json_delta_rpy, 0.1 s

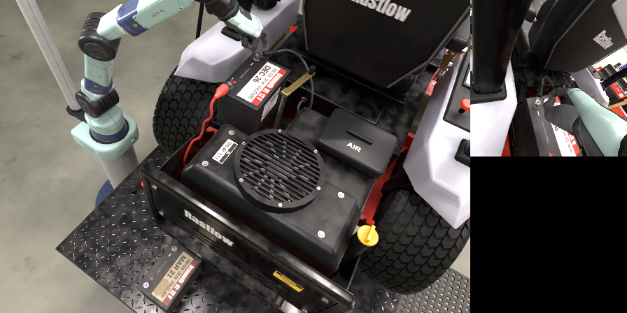R 527 172 1355, 0 -1 -100, 71 70 0, 0, tips 33 81 93, 29 112 120, 5 39 69, -10 38 60, -22 37 56. Camera 859 -480 1929, -23 50 -83, 84 54 9

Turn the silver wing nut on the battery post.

{"arm": {"position": {"x": -1.5, "y": -3.1, "z": -2.5}, "thumb": {"thumb_x": -0.3, "thumb_y": -0.9, "thumb_z": 0.5}}}
